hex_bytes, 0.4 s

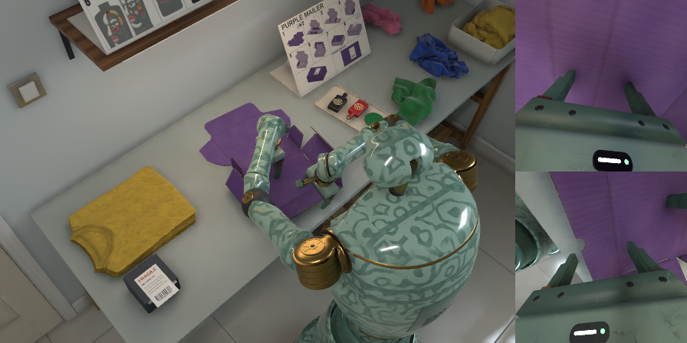R 195 1381 939, -12 98 17, -56 -20 81, 90. L 43 1407 1078, -1 100 1, 56 1 -83, 90. Base. Camera 1422, 0 80 60, 100 0 0

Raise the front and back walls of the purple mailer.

8029527976677FF7FE2E98008008008008008002E9800800800
